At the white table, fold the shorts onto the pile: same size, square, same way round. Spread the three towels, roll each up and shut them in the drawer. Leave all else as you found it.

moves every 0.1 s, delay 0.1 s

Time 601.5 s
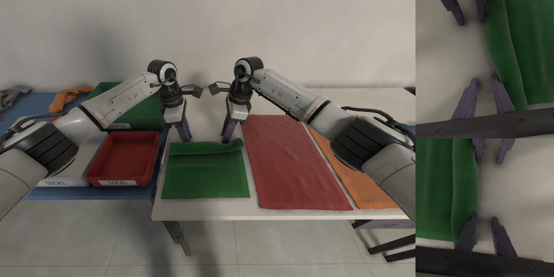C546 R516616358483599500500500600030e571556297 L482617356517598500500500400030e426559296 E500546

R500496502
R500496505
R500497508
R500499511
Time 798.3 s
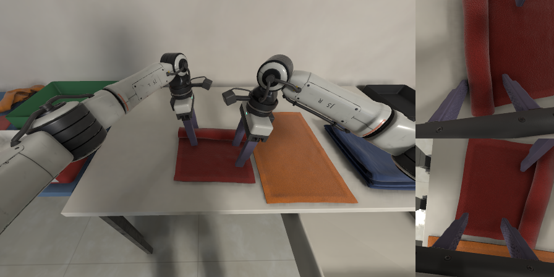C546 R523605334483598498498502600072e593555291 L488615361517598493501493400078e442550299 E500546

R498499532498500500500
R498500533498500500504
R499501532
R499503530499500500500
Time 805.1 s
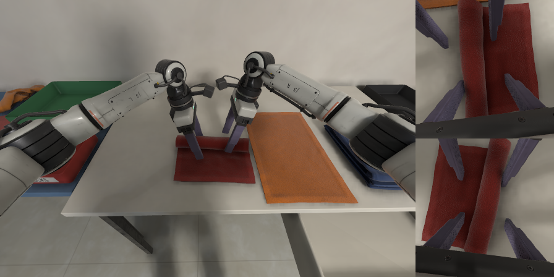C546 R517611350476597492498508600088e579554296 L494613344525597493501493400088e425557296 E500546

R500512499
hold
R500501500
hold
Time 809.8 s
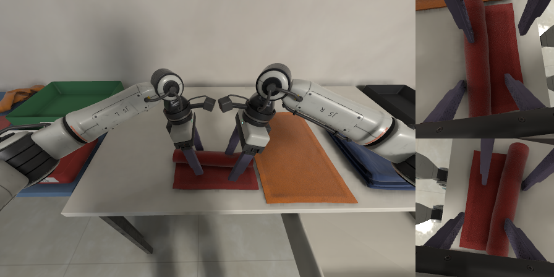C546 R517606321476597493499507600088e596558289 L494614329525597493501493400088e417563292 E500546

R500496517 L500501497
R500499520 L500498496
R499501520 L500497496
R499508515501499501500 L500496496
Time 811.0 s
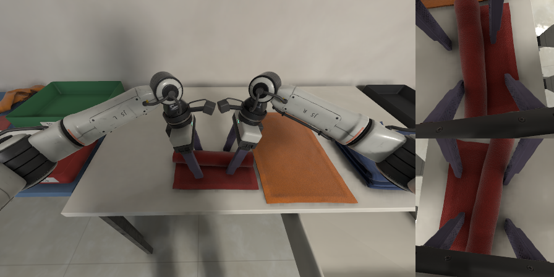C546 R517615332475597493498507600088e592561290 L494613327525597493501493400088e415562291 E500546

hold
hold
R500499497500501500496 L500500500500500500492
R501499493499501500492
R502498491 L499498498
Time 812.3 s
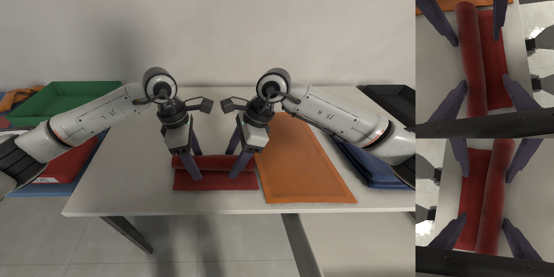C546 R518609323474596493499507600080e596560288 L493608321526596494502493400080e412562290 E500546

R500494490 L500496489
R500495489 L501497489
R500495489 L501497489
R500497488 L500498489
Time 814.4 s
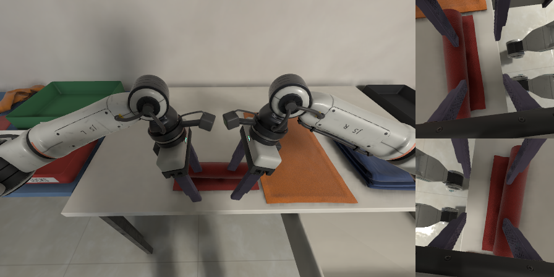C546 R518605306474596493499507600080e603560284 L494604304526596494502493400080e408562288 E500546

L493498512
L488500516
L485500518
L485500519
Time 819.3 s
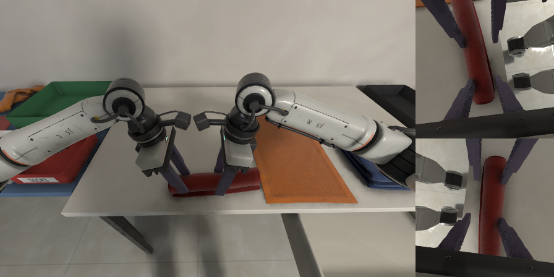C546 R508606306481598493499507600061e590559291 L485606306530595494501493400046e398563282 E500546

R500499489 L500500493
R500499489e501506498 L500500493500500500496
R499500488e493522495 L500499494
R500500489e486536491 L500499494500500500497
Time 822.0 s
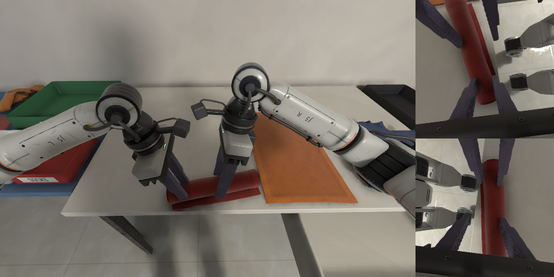C546 R508602303483595475499526597066e584565291 L485606301530595494501494400034e397564281 E500546

R499503509487499499500e489485508
R499504506490499499500e490490506
R500504504493500499500e492494504
R500503502e496497502
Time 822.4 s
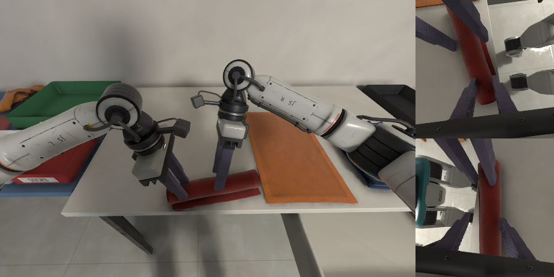C546 R507603307485589458498542591066e579559295 L485606301530595494501494400034e397564281 E500546

hold
hold
hold
hold
hold
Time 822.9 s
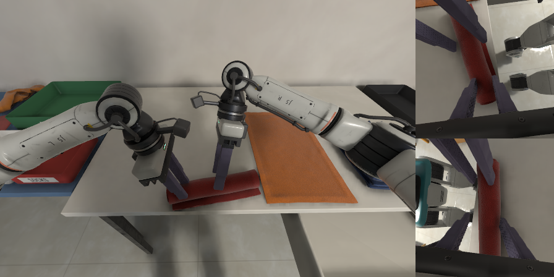C546 R507604307485589457499543590066e579558295 L485606301530595494501494400034e397564281 E500546

R500501503499496500500
R499502506499492500500e489491505
R498503507499489500500e486487506
R498505506499488500500e484486506
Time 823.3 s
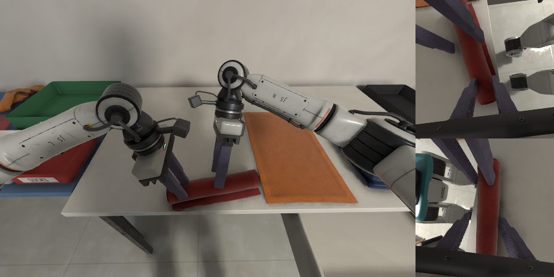C546 R507605309489588454490545589066e575555297 L485606301530595494501494400034e397564281 E500546

R498507502499492500500e489490504
R499508500e497495502
R500510497e503499500
R499511495e505500499
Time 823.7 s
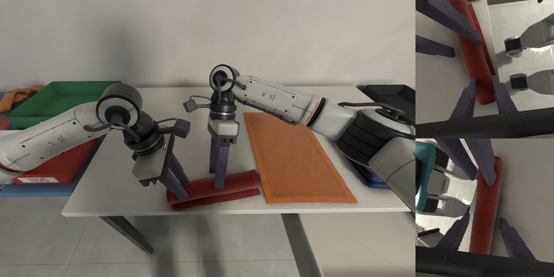C546 R506608309493588453483546587066e572552298 L485606301530595494501494400034e397564281 E500546

R499509493e505500499
R499507494e503499500
R500504497e502498500
hold
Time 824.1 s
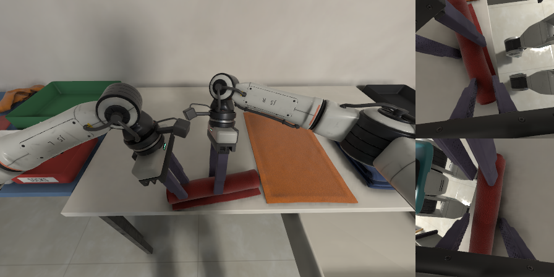C546 R506611307493588453483545588066e573552298 L485606301530595494501494400034e397564281 E500546

hold
R500501500500500500491
R500500500
hold
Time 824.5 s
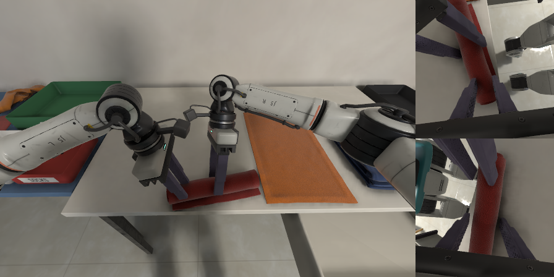C546 R506612307493588453484545588066e574552298 L485606301530595494501494400034e397564281 E500546

hold
R500500500500500500491
R500501500
R500502499500500500490
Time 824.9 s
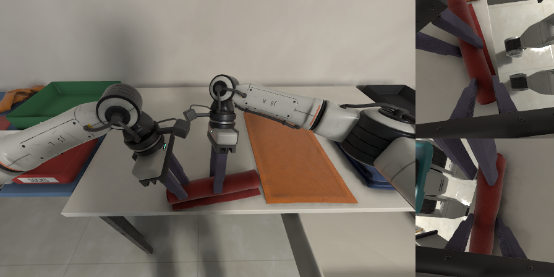C546 R506612307493588453483545588048e574552298 L485606301530595494501494400034e397564281 E500546

R500502498
R500503498500500500493
R500504499
R500504499500500500497
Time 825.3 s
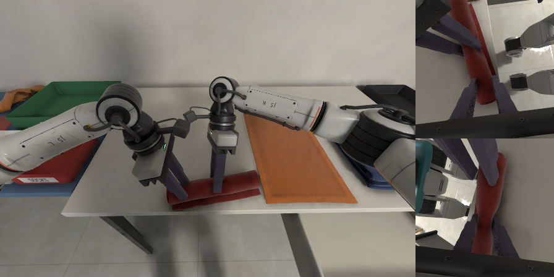C546 R506613306493588453483545587032e574553298 L485606301530595494501494400034e397564281 E500546

R500503499
R500503499
R500503499
R500503499
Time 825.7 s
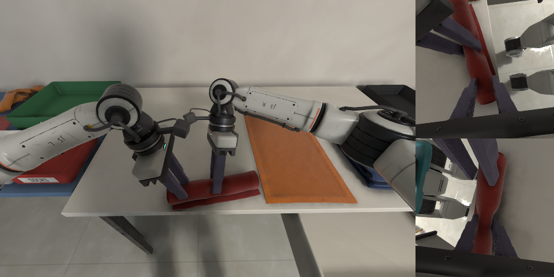C546 R506613306493588453483545587029e574553297 L485606301530595494501494400034e397564281 E500546

hold
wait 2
R501502500500500499500 L499495500
R501501500 L498489501
R501500500 L496485502
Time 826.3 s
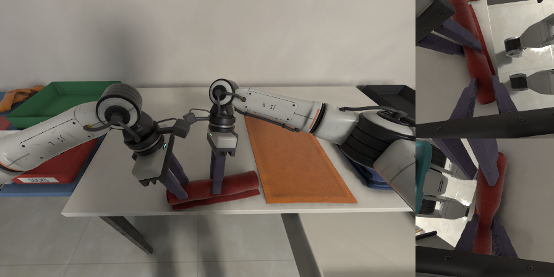C546 R506614306493588453483546587029e574553297 L485605301530595494501494400034e397563281 E500546

R501498501 L495484503
R501496502501499500500 L493484504501500501500
R501494502502498500500 L492486504
R501491502502497500500 L491487504500500500500
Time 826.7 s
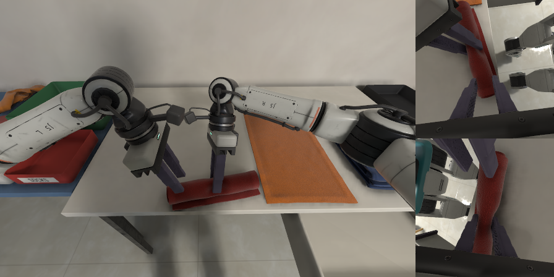C546 R506612306494588454483545588029e574552298 L482598302529596495501495400034e396559282 E500546

R501489503502496500500 L490487506500500499500
R502486503502496500500 L489488508
R502484504502496501500e501486502 L488489508
R503482505502497501500e502481502 L487490509501500500500
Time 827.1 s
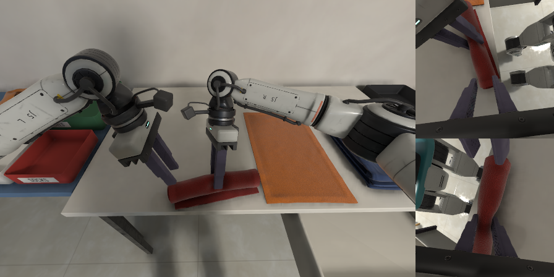C546 R507608307496590456479542588029e574549298 L478593305530595495501495400034e394557281 E500546

R504480505502497501500e502479502 L485491510
R504477505502496500500e501477501 L484492510
R504477506502497500500e500478501 L484493511500500499500
R503480505501497501500e500483500 L486495510
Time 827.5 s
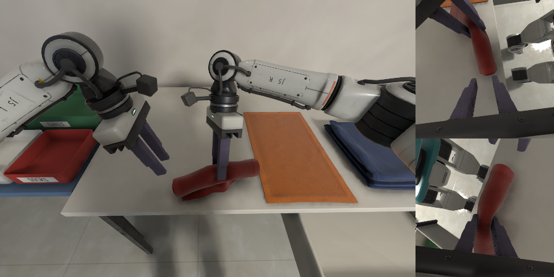C546 R508599309497591458473539588029e574540299 L472588309530595496501495400034e391555279 E500546

R503485503501498501500 L489498507
R502492502 L494499504
hold
hold
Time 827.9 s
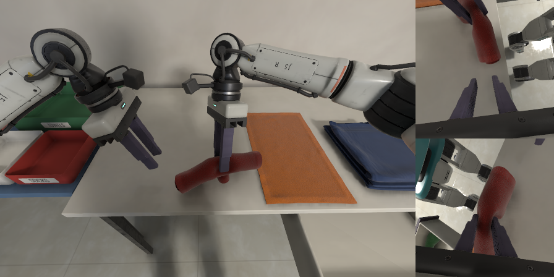C546 R509593311497592460471537588029e575536299 L467588312531595496501495400034e388554277 E500546

hold
hold
hold
hold
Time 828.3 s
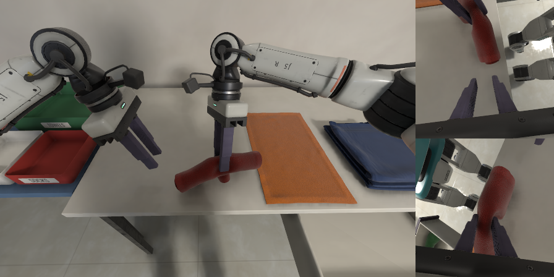C546 R509593311497592460471538588029e575536299 L467588312531595496501496400034e388554277 E500546

hold
hold
hold
hold
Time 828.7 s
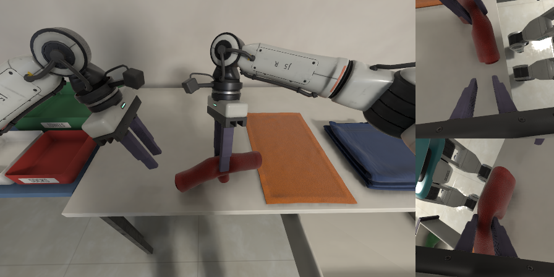C546 R509593311497592460471538588029e575536299 L467588312531595496501496400034e388554277 E500546

hold
hold
hold
hold
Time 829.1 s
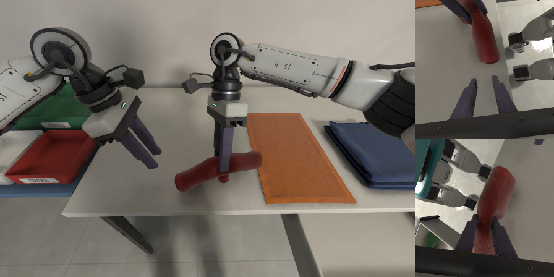C546 R509593311497592460471538588029e575536299 L467588312531595496501496400034e388554277 E500546

R504497500500495500500e501494499
R509494500501490501500e502487499
R514492500502486501500e506484497
R517491500502484502500e508486497
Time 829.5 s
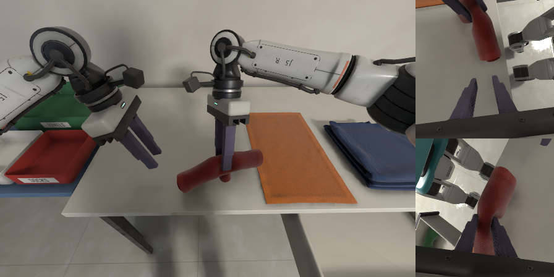C546 R511592311500592460464537586029e575533298 L467588312531595496501496400034e389554278 E500546

R519490500502483502500e510485496
R519491500502482502500e509485496
R519493499502482502500e510486495
R520493499502482502500e512485494
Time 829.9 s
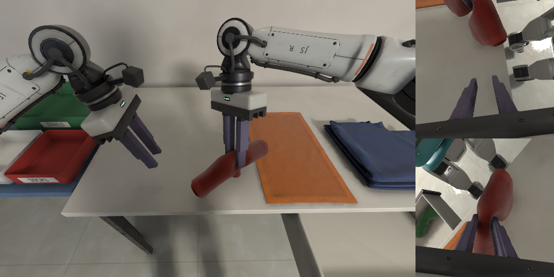C546 R519588311507593464442533575029e579526297 L467587312531595496501496400034e389554278 E500546

R520495499502482501500e512488494
R520496499502483501500e513488493
R520498499502483502500e515489492
R521499499501482503500e517493492
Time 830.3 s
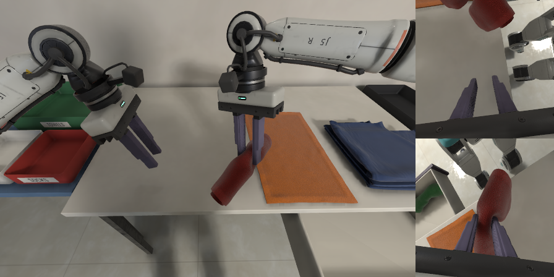C546 R529585311513595471422528556029e586519293 L467587312531595496501496400034e389554278 E500546

R522500497501482503500
R522501495500483503500
R522501493500483503500
R522501492500482503500
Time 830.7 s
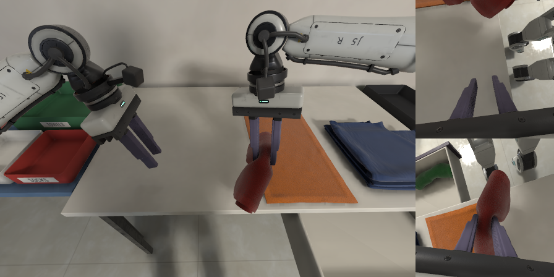C546 R538585309516596476409523533029e595519290 L467587312531595496501496400034e389554278 E500546

R523500492501482503500
R523500491501482503500
R523501491500483503500
R523501490500483503500
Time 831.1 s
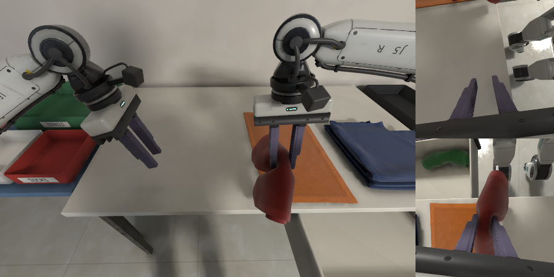C546 R547586306517597482402519511029e603520285 L467587312531595496501496400034e389554278 E500546

R523501490500482503500
R523501490500482503500
R523502490499483503500
R523502489498483503500
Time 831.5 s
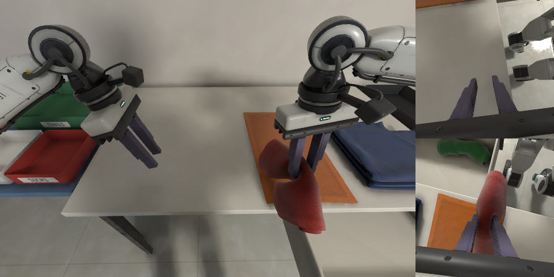C546 R557586302516598487402514484029e613523278 L467587312531595496501496400034e389554278 E500546

R523502488498482503500
R523502488498482503500
R524503487498483502500
R524504486497483502500
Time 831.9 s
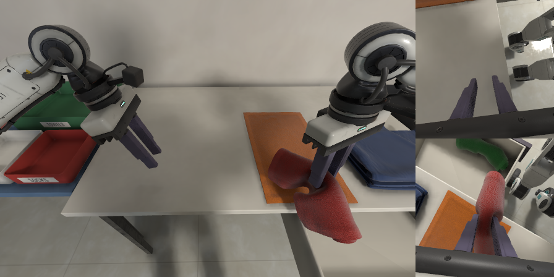C546 R567587297515598488409509459029e623526268 L467587312531595496501496400034e389554278 E500546

R523504486497482503500
R523504486497482503500
R523505485498482503500
R523505485498482503500
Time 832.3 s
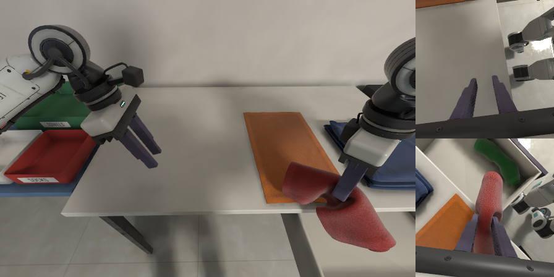C546 R579589290514598489425503434029e632531253 L467587312531595496501496400034e389554278 E500546

R523506486497483503500
R522507486497483503500
R521508486497482502500
R521509486497482501500
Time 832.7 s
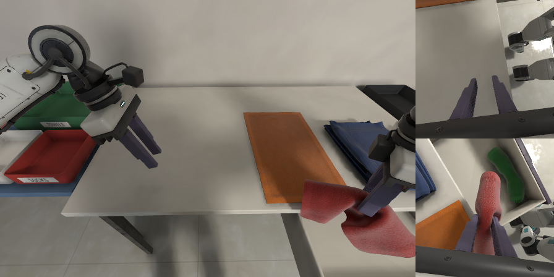C546 R588592283512599489445497417029e637534240 L467587312531595496501496400034e389554278 E500546

R520511486497482501500
R520514486497482501500
R520518487496482501500
R519520487496482501500
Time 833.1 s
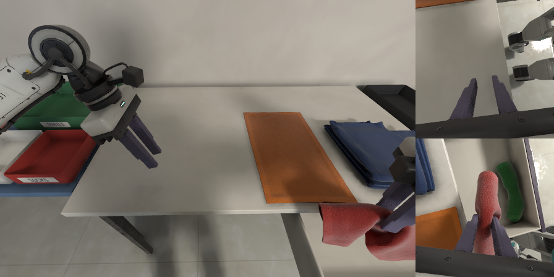C546 R597598278513598488469492405029e638537229 L467587312531595496501496400034e389554278 E500546

R519522486497482500500
R518522486497483500500
R515518489497486501500
R510513493498490501500
